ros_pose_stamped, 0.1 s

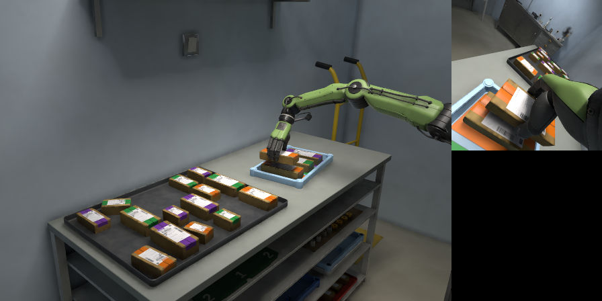R 394 -656 858, 6 -3 -100, 80 60 3, 62, tips 15 8 124, 21 84 125, 4 85 125, -12 85 122. Base. Camera 1196 693 1438, -36 -87 -34, -93 38 2
pose: {position: {x: 0.3937, y: -0.6555, z: 0.8584}, orientation: {x: 0.450, y: 0.893, z: 0.001, w: 0.033}}
gripper: {position: 0.0621}
thumb: {thumb_x: 0.0147, thumb_y: 0.0075, thumb_z: 0.1244}
index: {index_x: 0.0212, index_y: 0.0844, index_z: 0.1252}
middle: {middle_x: 0.0041, middle_y: 0.0849, middle_z: 0.1251}
ring: {ring_x: -0.0122, ring_y: 0.0848, ring_z: 0.1220}
base: {forward: 0.0000, left: 0.0000, turn_left: 0.000}

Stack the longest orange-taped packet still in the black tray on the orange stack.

pose: {position: {x: 0.3950, y: -0.6554, z: 0.8580}, orientation: {x: 0.450, y: 0.893, z: -0.001, w: 0.032}}
gripper: {position: 0.0472}
thumb: {thumb_x: 0.0149, thumb_y: 0.0249, thumb_z: 0.1234}
index: {index_x: 0.0208, index_y: 0.0742, index_z: 0.1252}
middle: {middle_x: 0.0042, middle_y: 0.0794, middle_z: 0.1250}
ring: {ring_x: -0.0118, ring_y: 0.0821, ring_z: 0.1219}
base: {forward: -0.0085, left: 0.0000, turn_left: -0.005}
